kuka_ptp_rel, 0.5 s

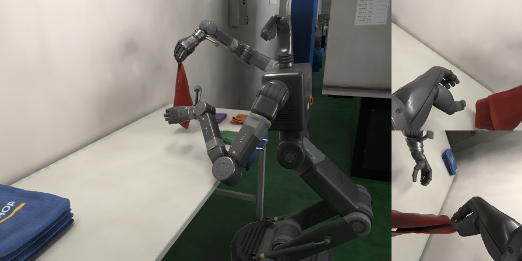R joints 113 32 -69 86 95 -67 -37, 572 -57 1193, 59 3 -81, 8 99 9, 0, tips 16 39 124, 22 52 126, 5 50 125, -13 47 121, -27 49 110. L joints 26 35 -24 132 12 -62 109, 516 124 972, 54 -77 -34, -82 -58 0, 46, tips 15 -16 124, 21 -77 125, 4 -78 125, -13 -78 122, -28 -80 109. Torso joints 229. Base. Camera -205 1444 1405, 40 -85 -33, -91 -41 -3

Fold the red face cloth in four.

R: PTP_REL {A1 -0.07, A2 -0.02, A3 -0.07, A4 0.29, A5 -0.18, A6 0.14, A7 0.30}
L: GRIP(45.6)
